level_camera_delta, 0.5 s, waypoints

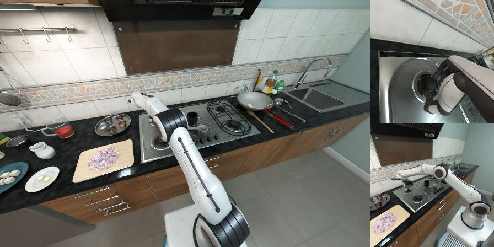R -233 650 771, -1 100 -3, 47 3 88, 34, tips 22 28 161, 22 105 162, 9 62 105, -14 57 94, -30 56 85. Base. Head -16 42. Camera 679, 0 67 74, 100 0 0

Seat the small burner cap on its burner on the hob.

R495501481500500500500t499500500i500500500m500500500r500500500l500500500 B500499500
